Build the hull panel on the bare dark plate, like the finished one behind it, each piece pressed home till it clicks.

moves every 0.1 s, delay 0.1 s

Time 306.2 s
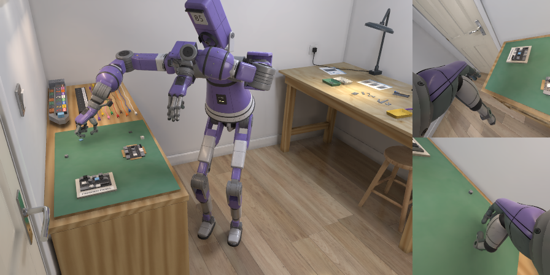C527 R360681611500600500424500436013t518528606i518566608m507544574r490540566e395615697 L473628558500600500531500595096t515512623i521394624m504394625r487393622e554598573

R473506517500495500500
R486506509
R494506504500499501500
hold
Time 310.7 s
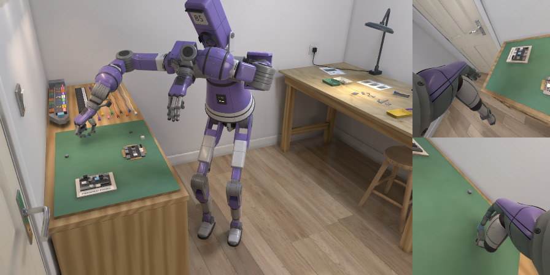C527 R364681608500600499422500437005t518533606i518559608m507545563r490542556e395615697 L473628558500600500531500595096t515512623i521394624m504394625r487393622e554598573

R552500478500510499500
R553500478500510499500
R553501478499510499500
R553500479499510499500e499516460
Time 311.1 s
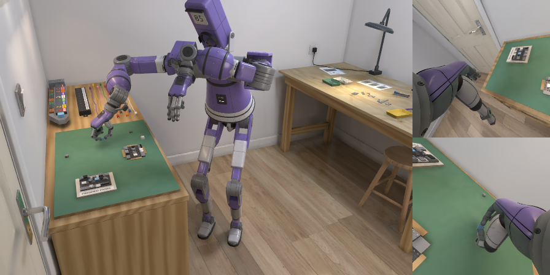C527 R385681600501600498414500448005t518533606i518559608m507545563r490542556e394620688 L473628558500600500531500595096t515512623i521394624m504394625r487393622e554598573

R552501479500510500500e501516456
R550500479500509500500e505518452
R547502481500509499500e508518454
R536504485500507500500e508514463
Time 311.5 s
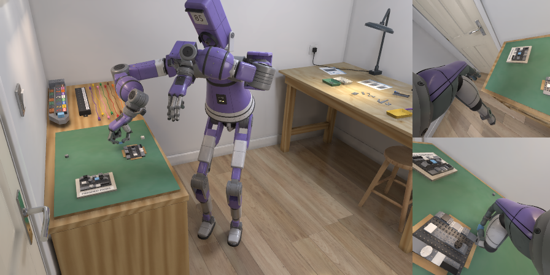C527 R407681591501600497408500461005t518533606i518559608m507545563r490542556e395627670 L473628558500600500531500595096t515512623i521394624m504394625r487393622e554597573

R528504489500505500500
R516505494500503500500
R508504497
R502503499
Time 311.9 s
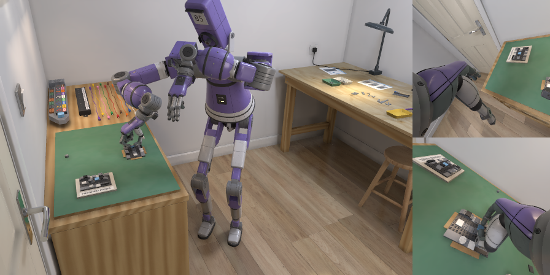C527 R419683587501600496405500469005t518533606i518559608m507545563r490542556e398632657 L473628558500600500531500595096t515512623i521394624m504394625r487393622e554598573

hold
hold
R500500500
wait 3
R501502500
R502504501500501500500
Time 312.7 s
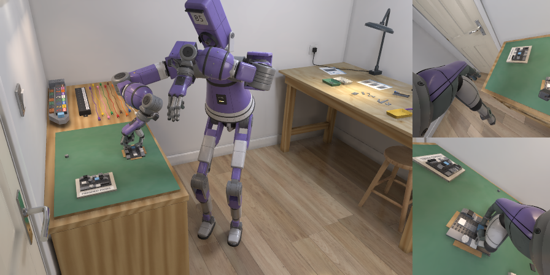C527 R420684586501600497405500469005t518533606i518559608m507545563r490542556e398633657 L473628558500600500531500595096t515512623i521394624m504394625r487393622e554598573

R501504501
R500502501
R500501501
R500501501
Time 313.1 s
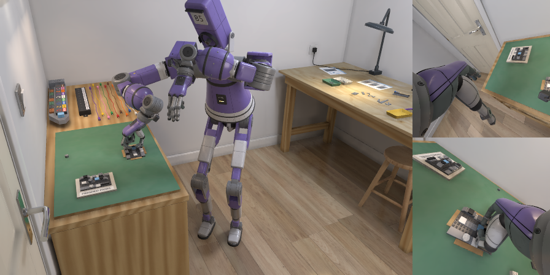C527 R420685587501600497405500469005t518533606i518559608m507545563r490542556e399633657 L473628558500600500531500595096t515512623i521394624m504394625r487393622e554598573

hold
R499500500
R498500500
hold
R498500499
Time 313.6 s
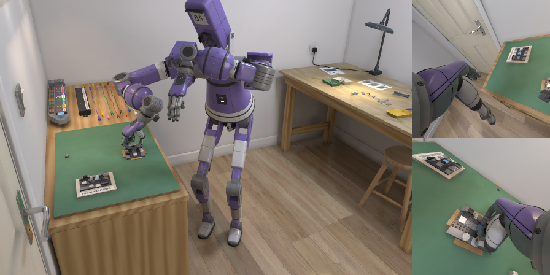C527 R420685587501600497405500469005t518533606i518559608m507545563r490542556e398633657 L473628558500600500531500595096t515512623i521394624m504394625r487393622e554598573

hold
R499500499
hold
hold
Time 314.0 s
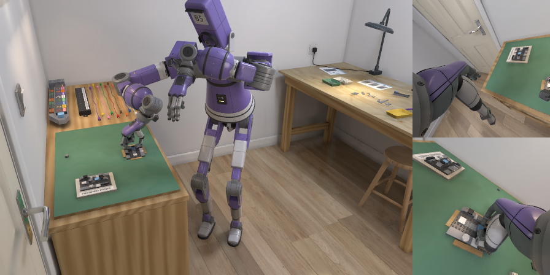C527 R419685587501600497405500469005t517533606i518559608m507545563r490542556e398633657 L473628558500600500531500595096t515512623i521394624m504394625r487393622e554598573

hold
hold
R500501500t501509496i501491496
R500502500i501492496m500500501
Rt501503499i501497499m500500501
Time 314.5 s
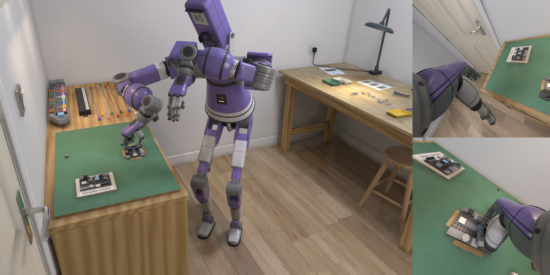C527 R419685587501600496405500469005t517533607i518559608m507545563r490542556e398633657 L473628558500600500531500595096t515512623i521394624m504394625r487393622e554598573

R501500500t500499500i500501500m500500499
R501498500502500500500t500498500i500502500m500500499
R501496499503500500500t500498500
R500496499503500501500t500499500i500502500m500499503r500499502
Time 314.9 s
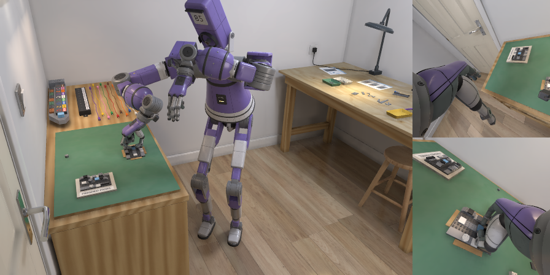C527 R420685587501600498405500470006t517531606i518560608m507545563r490542556e399633657 L473628558500600500531500595096t515512623i521394624m504394625r487393622e554598573

Rm500500506r500499505
Rm500500506r500498506
Rt500503500i500497500m499500508r500499507
Rt500505500i500495500
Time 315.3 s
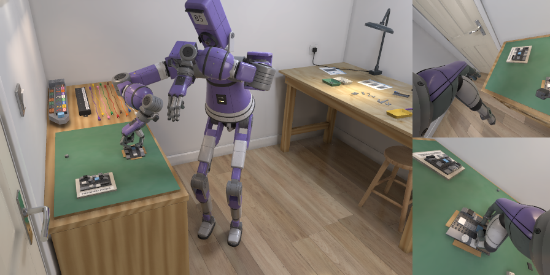C527 R419684587500600500405500469007t517531606i518562608m507544569r490540562e399633655 L473628558500600500531500595096t515512623i521394624m504394625r487393622e554598573

Ri500495500r500500503
Rt500503500i500495500
Rt500502500i501495500m500500501
Rt500502500i501495500
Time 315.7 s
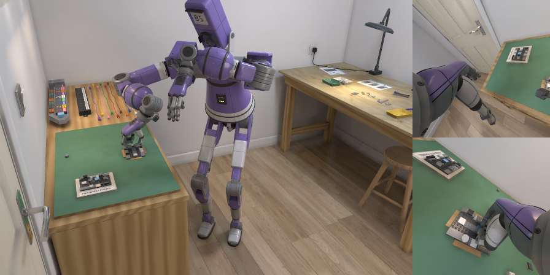C527 R419684587500600500405500469000t517536607i519556608m506544574r490540566e399633655 L473628558500600500531500595096t515512623i521394624m504394625r487393622e554598573

Rt500502500i500496500
Rt500503500
R500501501t500504500
R502502503t500505499i500499499
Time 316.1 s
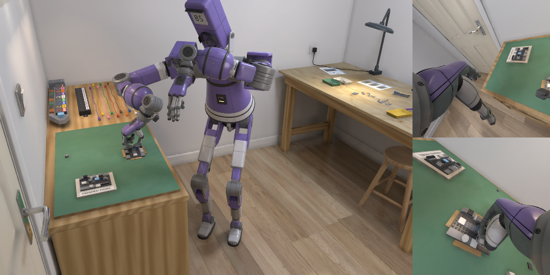C527 R420684587500600500405500469000t517539607i519552609m506543574r490540566e399633655 L473628558500600500531500595096t515512623i521394624m504394625r487393622e554598573

R504503504t501501499i501497498
R503507503t501501498i501496498m500500497r500500497
R502512502
R502517501t500504498i500495498m500500497r500500497
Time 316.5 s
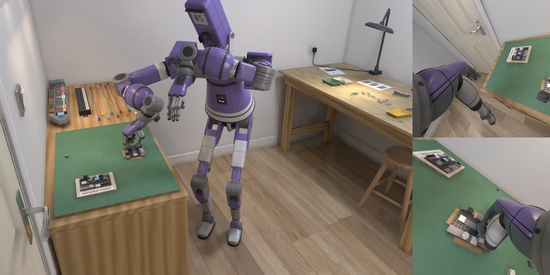C527 R420685588500600499405499470000t518540606i520551607m506544573r490540564e399633656 L473628558500600500531500595096t515512623i521394624m504394625r487393622e554598573

R503520501501499499500t501510495i501491496m500500497r500501497
R503520502t502515492i503487493m500500497r500500497
Rt502515493m500500497r500500497
Rm500500497r500501497
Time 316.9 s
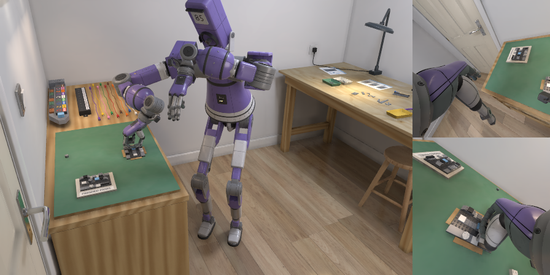C527 R420685588499600497405498470000t518540604i520551605m506544569r490541561e399634657 L473628559500600500531500595096t515512623i521394624m504394625r487393622e554598573

Rm500500497r500501497
R503517502t502514494
R503506501t501510496i501492497m500500501r500499501
R502495501t500502500i500501501m500501504r500499505
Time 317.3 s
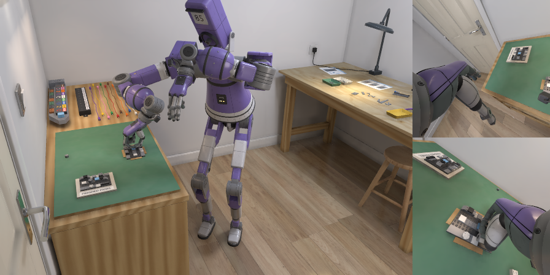C527 R420685588499600497405498470000t518540604i520551605m506544566r490541557e399634657 L473628559500600500531500595096t515512623i521394624m504394625r487393622e554598573

R500491501t500490502i498512502m500500506r500499508e499493498
R495490500501499500500t500488502i498515502m500500506
R485492498500497500500t500489503i498512501m500499505r500500504
R474493496500496500500t500495501
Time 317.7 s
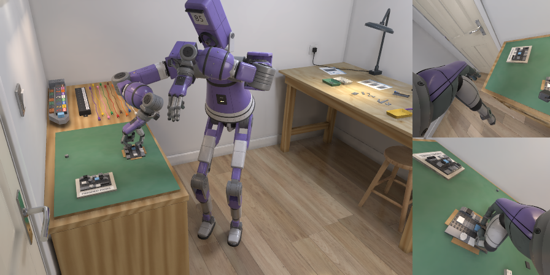C527 R420682588500600500405500468008t518531606i518563607m506544573r490540565e398632656 L473628558500600500531500595096t515512623i521394624m504394625r487393622e554598573

R461494494500494500500m500500501
R453496493500492500500
R446498492500490500500
R443500492500489500500
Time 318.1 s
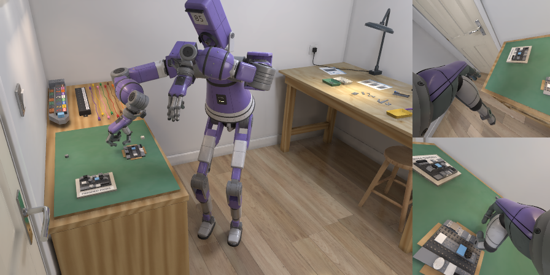C527 R403680585500600500409500459012t518529607i518566607m506543574r490540566e396629664 L473628558500600500531500595096t515512623i521394624m504394625r487393622e554598573

R442500492500489500500e497491515
R443500492499490500500e498492509
R443500492499490501500e499495505
R442501492499490501500e500499501
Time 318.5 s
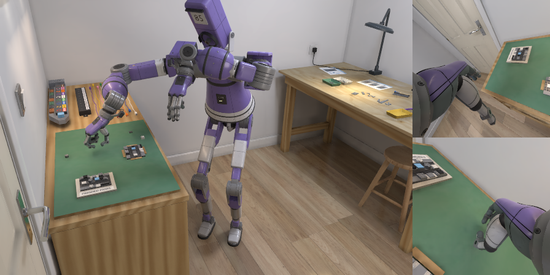C527 R380680581501600501416501446012t518528607i518566607m506543574r490540566e394625670 L473628558500600500531500595096t515512623i521394624m504394625r487393622e554597573

R443500492499490500500e500499493
R447500492499491500500
R453501493499492501500
R463502494499493501500
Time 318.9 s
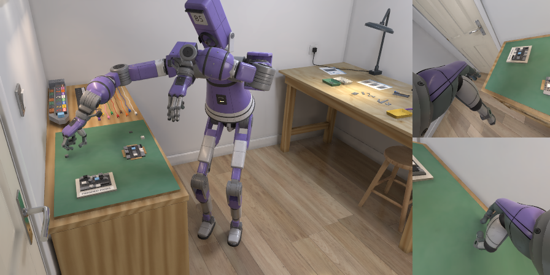C527 R357680578501600500424501435012t518528607i518566607m506543574r490540566e394625668 L473628558500600500531500595096t515512623i521394624m504394625r487393622e554598573

R477504496500495501500
R487503497
hold
hold
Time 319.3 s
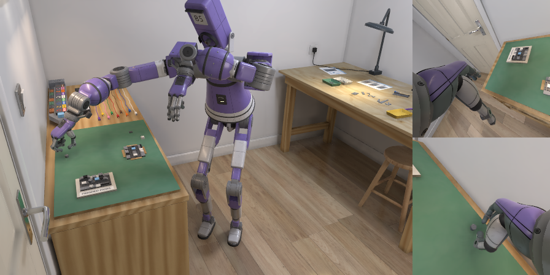C527 R348681576500600500428500431012t518528607i518566607m506543574r490540566e396626662 L473628558500600500531500595096t515512623i521394624m504394625r487393622e554598573

hold
hold
hold
R502506494500502500500
R504511490500503500500
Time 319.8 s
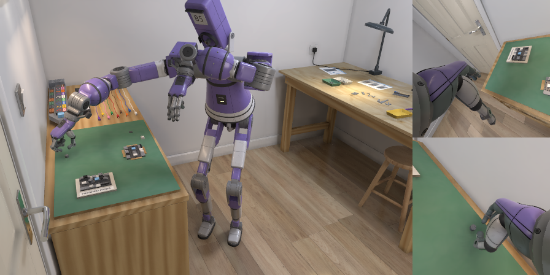C527 R348681576500600500428500431012t518528607i518566607m506543574r490540566e396626662 L473628558500600500531500595096t515512623i521394624m504394625r487393622e554598573

R504512491
R502510496500501500500
R500507500
R500505500
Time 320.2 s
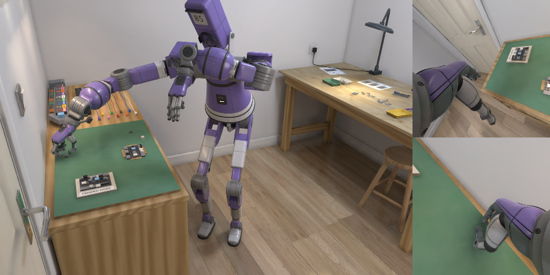C527 R349686573500600500426500433012t518528607i518566607m506543574r490540566e397628658 L473628558500600500531500595096t515512623i521394624m504394625r487393622e554598573

hold
hold
hold
Rt500505499i500495500
hold
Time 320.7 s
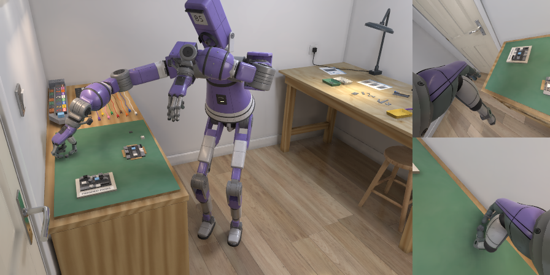C527 R349687573500600500426500433012t518528607i518566607m506543574r490540566e397629658 L473628558500600500531500595096t515512623i521394624m504394625r487393622e554598573

hold
Rt500502500i501495500
hold
Rt500501500i501495500
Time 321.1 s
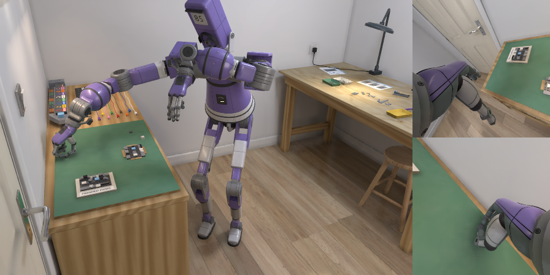C527 R349687573500600500426500433004t518534606i518561608m506543574r490540566e397629658 L473628558500600500531500595096t515512623i521394624m504394625r487393622e554598573

Rt500499499i500499499m500500499r500500499
Rt500501498i500498498m500500497r500500497
hold
Rt500504499i500498499m500500497r500500497
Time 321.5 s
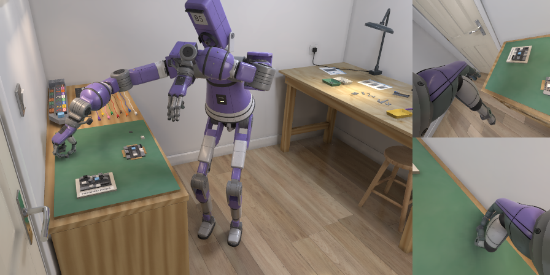C527 R349687573500600500426500433004t518533606i519559607m506543573r490540565e397629658 L473628558500600500531500595096t515512623i521394624m504394625r487393622e554598573

R500498500m500500497r500500497
R500495500t500503499m500500497r500500497
R499489500m500500497r500501498
R500482500
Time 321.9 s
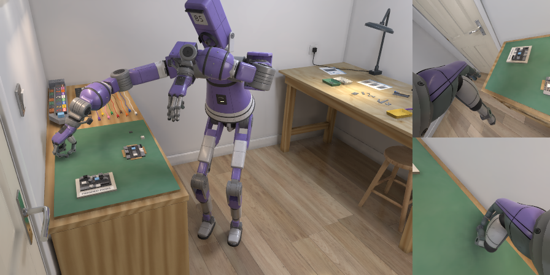C527 R349686573500600500426500433003t518533606i518559607m506544569r490540561e397628658 L473628558500600500531500595096t515512623i521394624m504394625r487393622e554598573

R500482500
Rm500501499r500501499
hold
R500500500
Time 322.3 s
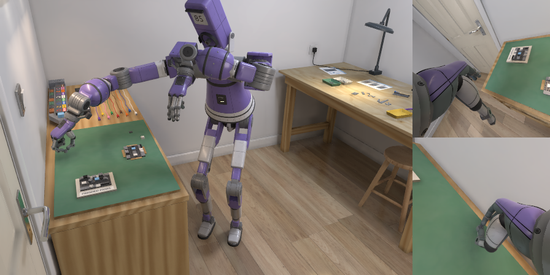C527 R349680573500600500426500433003t518534606i518559607m506544567r490541560e396626659 L473628558500600500531500595096t515512623i521394624m504394625r487393622e554598573

hold
R503500500500501500500
R509500501
R519500502500503499500
R531500503500505499500
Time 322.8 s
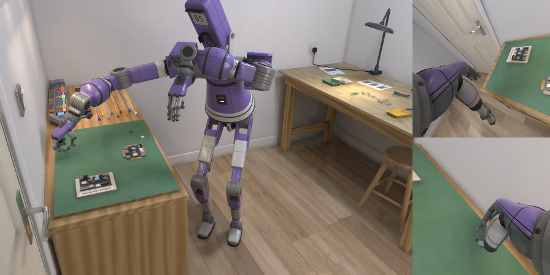C527 R351680573500600500425500434004t518534606i518559607m506544566r490542559e396626660 L473628558500600500531500595096t515512623i521394624m504394625r487393622e554598573

R542501504500507499500e497495514
R550501505499508499500
R554500505499508499500
R557500506500508499500
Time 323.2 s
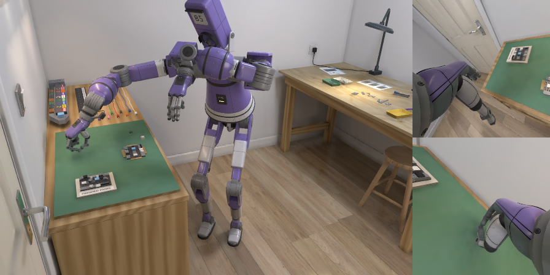C527 R367680575501600499419500441004t518534606i518559607m506544566r490542559e395625666 L473628558500600500531500595096t515512623i521394624m504394625r487393622e554597573

R556500506500509499500
R557500506500509499500
R556500505500509499500
R557500505500508499500e504505482
